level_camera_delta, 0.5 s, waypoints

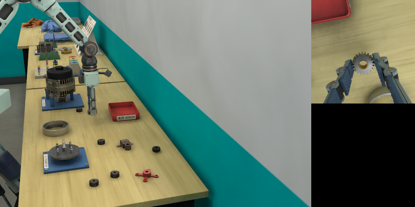R -285 627 1616, 1 100 0, 33 0 -95, 42. Base. Camera 1486, 0 35 94, 100 -1 0

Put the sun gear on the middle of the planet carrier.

R468463315499511500488
